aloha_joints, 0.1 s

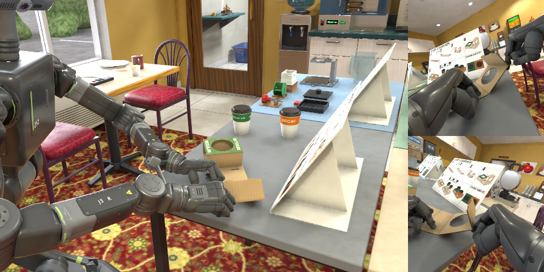R joints 58 63 -69 107 7 -27 93, 591 -239 44, 44 39 -81, 89 -7 45, 0, tips 21 44 81, 17 48 125, 6 43 75, -10 40 66, -22 39 60. L joints 58 14 -78 88 -24 -43 99, 587 -121 11, 48 -50 -72, -79 12 -61, 0, tips 21 -44 80, 17 -50 125, 6 -43 75, -10 -40 66, -23 -39 60. Torso joints 183. Base. Camera 505 -986 566, 5 92 -40, 100 -7 -4
[1.005, 0.240, -1.359, 1.535, -0.410, -0.742, 1.722, 0.00, 0.021, -0.044, 0.080, 0.017, -0.050, 0.125, 0.006, -0.043, 0.075, -0.010, -0.040, 0.066, -0.023, -0.039, 0.060, 1.017, 1.107, -1.209, 1.876, 0.114, -0.476, 1.620, 0.00, 0.021, 0.044, 0.081, 0.017, 0.048, 0.125, 0.006, 0.043, 0.075, -0.010, 0.040, 0.066, -0.022, 0.039, 0.060, 0.183, 0.000, 0.000, 0.000]

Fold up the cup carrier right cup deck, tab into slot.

[1.003, 0.236, -1.361, 1.523, -0.409, -0.738, 1.723, 0.00, 0.022, -0.045, 0.081, 0.016, -0.050, 0.125, 0.006, -0.043, 0.074, -0.010, -0.040, 0.067, -0.023, -0.039, 0.060, 1.083, 1.091, -1.224, 1.932, 0.189, -0.560, 1.575, 0.00, 0.021, 0.044, 0.081, 0.017, 0.047, 0.125, 0.006, 0.043, 0.075, -0.010, 0.040, 0.066, -0.022, 0.039, 0.060, 0.183, 0.000, 0.000, 0.000]
